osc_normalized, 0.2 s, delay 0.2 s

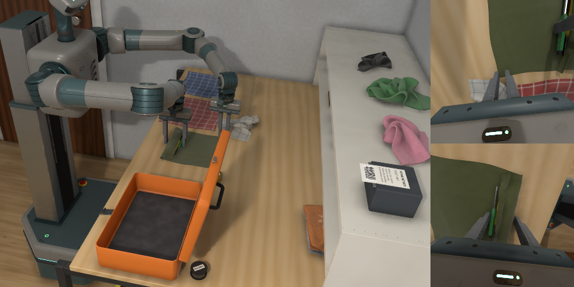R 500 -7 15, 0 0 -100, -100 1 0, 70. L 695 91 32, 0 -1 -100, -100 0 0, 17. Base. Camera 875 -1472 1068, -11 81 -57, 98 18 6

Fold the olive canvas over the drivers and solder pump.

[-0.002, 0.000, -0.004, 0.002, 0.007, -0.002, 0.00, 0.000, 0.000, 0.000, 0.000, 0.000, 0.000, 0.73, 0.000, 0.000, 0.000]
